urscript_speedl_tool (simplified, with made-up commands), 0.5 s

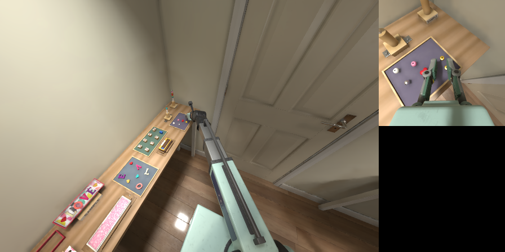R -10 701 754, -33 63 70, 90 0 43, 21. Camera 1569, 0 74 67, 100 0 0

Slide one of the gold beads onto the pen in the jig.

speedl(in_tool([0.002, 0.000, 0.064, 0.00, 0.00, 0.00]), a=5)
rq_move(198)
